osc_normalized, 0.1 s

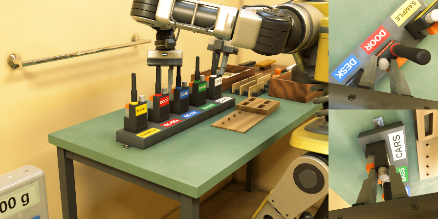R 447 -159 935, -1 29 -96, -100 -3 0, 21. L 427 170 936, -18 24 -95, 79 61 0, 22. Base. Camera -425 1123 1276, 63 -71 -31, -75 -67 0

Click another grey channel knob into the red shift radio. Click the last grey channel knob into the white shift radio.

[0.000, 0.000, 0.000, 0.000, 0.000, 0.000, 0.45, 0.000, 0.000, 0.000, 0.000, 0.000, 0.000, 0.45, 0.000, 0.000, 0.000]
